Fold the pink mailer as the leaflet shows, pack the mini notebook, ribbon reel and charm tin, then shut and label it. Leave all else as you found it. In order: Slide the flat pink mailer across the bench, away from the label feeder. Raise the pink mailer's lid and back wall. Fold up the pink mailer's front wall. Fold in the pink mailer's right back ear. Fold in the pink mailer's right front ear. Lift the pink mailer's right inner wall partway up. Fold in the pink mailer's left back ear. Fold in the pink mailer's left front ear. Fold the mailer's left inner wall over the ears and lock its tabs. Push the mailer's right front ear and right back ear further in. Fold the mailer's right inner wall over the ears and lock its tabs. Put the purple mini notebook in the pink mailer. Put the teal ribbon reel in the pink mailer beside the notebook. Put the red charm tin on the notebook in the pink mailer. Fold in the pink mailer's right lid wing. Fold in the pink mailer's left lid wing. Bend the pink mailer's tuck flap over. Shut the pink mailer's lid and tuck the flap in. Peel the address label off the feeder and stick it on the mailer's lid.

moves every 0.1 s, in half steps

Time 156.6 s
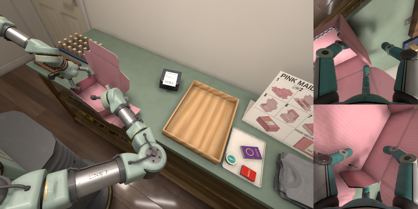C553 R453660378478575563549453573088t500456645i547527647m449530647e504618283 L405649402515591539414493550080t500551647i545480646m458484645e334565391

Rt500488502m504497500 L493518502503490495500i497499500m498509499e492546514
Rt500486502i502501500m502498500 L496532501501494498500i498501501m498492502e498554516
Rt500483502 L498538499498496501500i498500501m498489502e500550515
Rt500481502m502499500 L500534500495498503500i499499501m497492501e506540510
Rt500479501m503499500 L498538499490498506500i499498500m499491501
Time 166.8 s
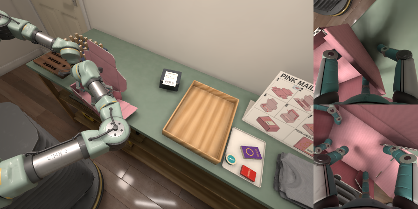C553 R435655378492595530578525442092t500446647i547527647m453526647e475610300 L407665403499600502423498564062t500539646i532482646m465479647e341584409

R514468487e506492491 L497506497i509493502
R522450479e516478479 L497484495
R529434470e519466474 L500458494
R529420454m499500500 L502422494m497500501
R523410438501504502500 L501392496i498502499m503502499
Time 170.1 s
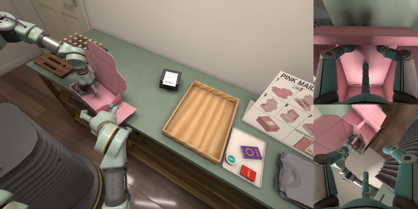C553 R454627328457559568431528433092t500446647i547527647m453527647e479629229 L417665393501600500517500599058t500538646i533481645m470482645e352584405

Lt500495500i494503500m504503500
Lt500497500i497502500m501501500
Lt500499500i500500501m498500501
Lt500500501i502499501m497499501
Li503499502m496499502
Lt500501501i503498502m496498502
R499514498504502499500t500502500i497498500m503498500 Li504498502m495498502
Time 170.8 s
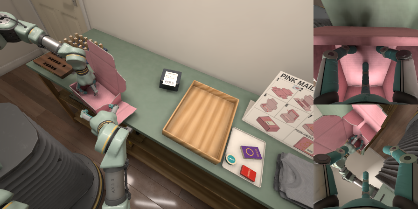C553 R454627328457559568431528433092t500446647i547527647m453527647e479629229 L417665393501600501516499599052t500537646i529483644m472483645e352583405

R501540488511502499500t500511499i486492499m514492499
R503566482519504499500t500503500i496498500m504498500 Lt500502501
R505582483523506498500t500513499i485492498m515492498
R508586494526508496500t500497500i505503500m495503500
R513584507526508496500
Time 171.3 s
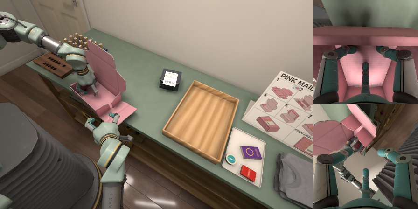C553 R455639326459551576430536438067t500457646i535520646m465520646e471637218 L417665393501600501517499599052t500537646i529484644m472484645e352583405

R518574525521506497500
R527560540513504497500 Lm494497502
R532544552 Li505497502
R535528557
R529500553499502502500
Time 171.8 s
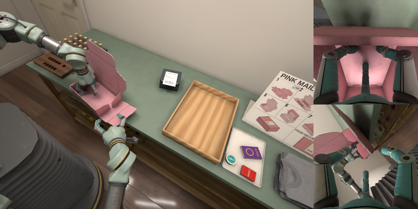C553 R459650332462544581429542444084t500450646i543525646m457525646e466647221 L417665393501600501517499599052t500537646i529483644m472483645e352583405

R517466544496504507500
R506436539487516526500
R503418544475536553500e528490565
R499416549465554578500e523498577
R496426555459568593500
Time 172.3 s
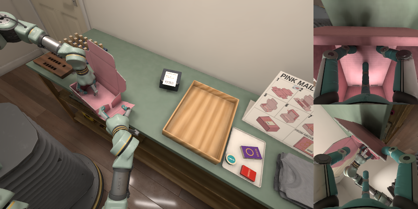C553 R463640343464544582414519453084t500450646i544525646m457525646e471646233 L417665393501600501517499599052t500537646i529483644m472483645e352583405

R488446555455574600500
R477472554449580605500
R471498548441578604500
R466524541435574603500
R466542536434554592500
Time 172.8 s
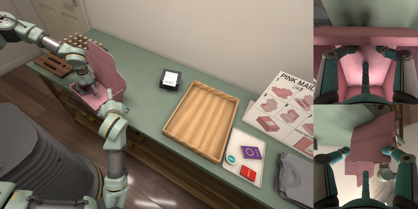C553 R459636352474553580415448506084t500450646i544525646m457525646e473647250 L417665393501600501517499599052t500537645i529483644m472483645e352583405

R466552534443524576500i499501501
R471544530458502555500
R480528520477494533500
hold
Ri501501500
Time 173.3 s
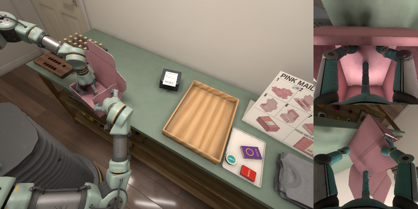C553 R454643357459562567440426531083t500450646i542525647m457525646e472647260 L418665393501600501516499599052t500537645i529483644m472483645e352583405

hold
R498500501
Ri502502500
hold
Ri503502500
R498502501
Ri503501500
Ri503501500
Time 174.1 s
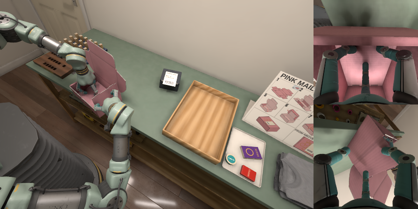C553 R454644357458561567440426531084t500450646i543525647m457525646e472648260 L417665393501600501517499599052t500537645i529483644m472483645e352583405

Ri503501500
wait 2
R498498522491490533500
R496496545485480564500
R483500556492478570500e474516584
R469504556501486552500
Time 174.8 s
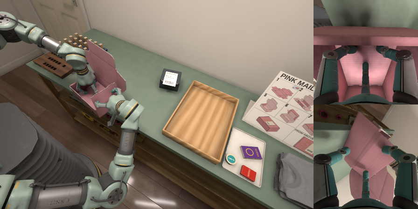C553 R453644361439552560457415531085t500450646i546525646m457525646e471648268 L418665393501600501516499599052t500537645i529483644m472483645e352583405

R459508547489496510500i500502500
R456510540466500470500i499502500
R459514537448500441500
R463522531440500430500i499500500
R473532524443502433500i499499500m500501501
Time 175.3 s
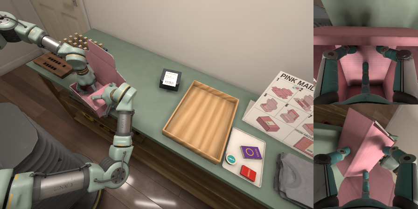C553 R445647369446571545446430546086t500450646i545527646m456525646e473639281 L417665393501600501516499599052t500537645i529483644m472483645e352583405

R481544518455502445500
R489552510470502463500i499499500
R499554502481500476500
R505544495473500470500t500500501
R511530490458500454500m500499500
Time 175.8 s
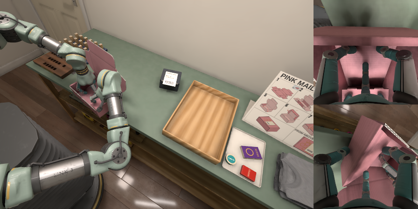C553 R444657370469591527431459560086t500449646i544526646m456526647e474629290 L417665393501600501517499599052t500537645i529483644m472483645e352583405

R514520487448500441500
R519518484448500439500e489380580
R527520478459502452500i499498500e491404556
R534522472472502466500m501498500e500436523
R537516469
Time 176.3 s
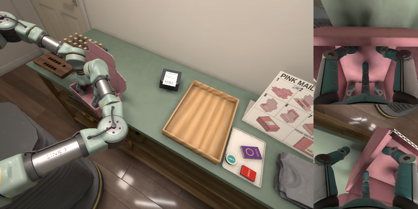C553 R448661367501600499424501565086t500449647i544526646m456527647e473610303 L417665393501600501517499599052t500536645i528483644m472483645e352583405

R532504473i499498501m501497500
R527498476t500500499i499495501
R527494478i498493501m502493500
R522492479i497490501m501487500
R517490484i497489500m501486500
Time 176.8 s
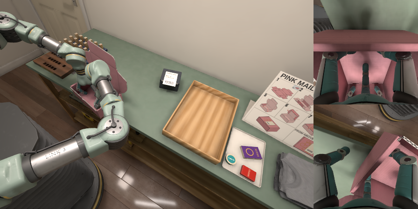C553 R453661362506600495425508565092t500449646i544534647m456534646e475607300 L418665393502600501517499599055t500536645i528482644m468481645e352583405

Ri497487500m502484500
Ri497487500m503484500
Ri498487499
Ri499487499m503486499
Ri500488499m504486499
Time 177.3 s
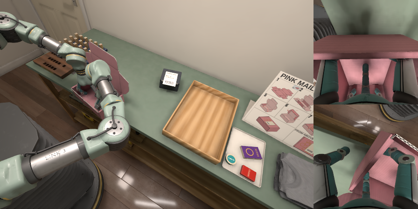C553 R454660361507600495425508565086t500449646i542526647m455528647e476607300 L418665392502600500518499598056t500535645i529482644m467481645e352584404

Rm504486498
R508500494i500489499
R518502488498500499500m504486498
R528506481m504486499
R530506481
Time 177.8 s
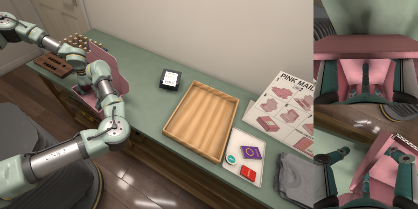C553 R454660361506600495424508564087t500449646i544527646m456528646e476607299 L418665392502600500518499598056t500535645i529482644m467481645e352583404

R525506482i500487499m504484499
Rm504482499
Ri499485499
Rm503481499
Ri498484499
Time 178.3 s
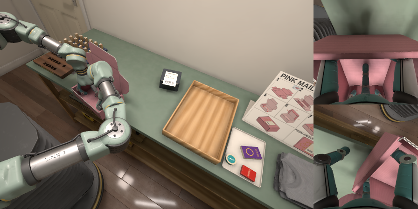C553 R456660360506600495424508564087t500449646i545528646m457528646e477607298 L418665392502600500518499598056t500535645i529482644m467481645e352584404

Rm503480499
Ri498483499
Rt500515500i487490500m512490500
Rt500514504i487491501m512490501
Rt500519501
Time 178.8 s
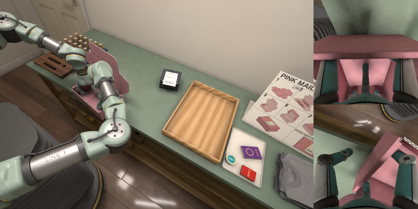C553 R456660360507600495424508565080t500460647i544529647m458530647e477606297 L418665392502600501518499598056t500535646i529482644m467481645e352584404

Rt500528492
Rt500533485i488489500m511488500
Rt500530483
Rt500523485i488490500m511489500
Rt500519487m511489501
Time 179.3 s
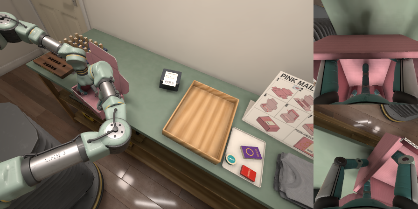C553 R456659360506600495424508565055t500502631i543531648m458531648e477606297 L418665392502600500518499598056t500535646i529482644m467481645e352584404

Rt500516488i489490501
Rt500516489
hold
hold
Rt500519479
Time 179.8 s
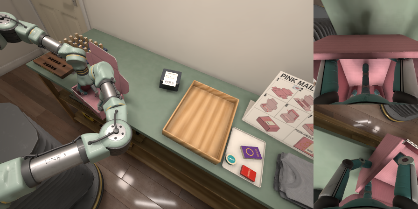C553 R457659359506600496424507565063t500508632i543535648m459536648e477606296 L418665392501600500518499598056t500535645i529482644m467481645e352584404

Rt500519481
hold
Rt500517482i489484500m510482500
Rt500515483m510483500
Rt500514486i492487501m508486501
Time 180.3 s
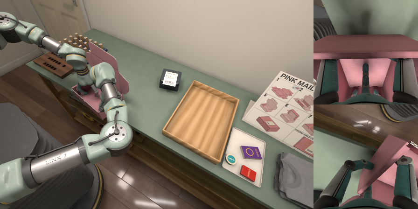C553 R458660358506600495425508565063t500513629i541534649m461535648e478607296 L418665392501600500517499598056t500535646i529482644m467481645e352584405

hold
hold
hold
Rt500512487i492491500m507489500
Rt500505495i497495500m503495500
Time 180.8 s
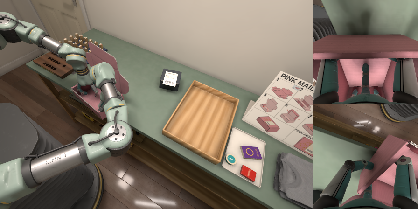C553 R458660358506600495425508565064t500514630i541534649m461536649e478607296 L418665392501600500517499598056t500535646i529482644m467481645e352584405

Rt500499500i501500500m499500500
Rt500498500i502500500m498500500
Rt500497499i503501500m497501500
R495500503501500498500t500496500i504502501m496502501
R497488503513500491500t500478509i516504500m484503500
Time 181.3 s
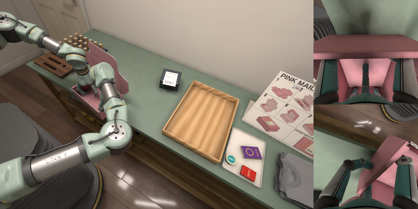C553 R458661359507600494425509565066t500510630i544536649m458538649e477607297 L418665392501600500517499598056t500535645i529482644m467481645e352584405

R499472504525500482500t500456514i523505499m477504499
R498458506539498471500t500456513i519503498m481501498e519472468
R498450508542500466500t500463507i510500497m490499498e518456470
R496444507543504464500t500478502i501498498m498497498e514442479
R497448505537510469500i498497498m501497498e510440486
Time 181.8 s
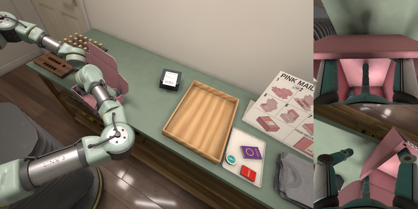C553 R459653360524596517426507567113t500455646i565539648m438538648e480601291 L418665393501600500517499598056t500535646i529482644m467481645e352583405

R498464501525512478500t500495500i497497499m500497498e505458495
R500486500513512489500i496497499 Le504510499
R501510498i495497500m501499500
R500528500501506498500i495497500m503498501
R498536499498504501500i495497500m504498500
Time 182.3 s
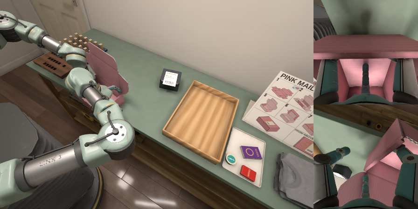C553 R459650361535590525431506573110t500450646i559535647m438535646e481597290 L418665393501600500517499598056t500535645i529482644m467481645e352583404

R498538499497504503500i494496500m505497500
R500532500495504505500i494496500m505497500
R500528500492502506500i494496500m507497501
R502524499i494497500m509494501
Ri494497500m510492502
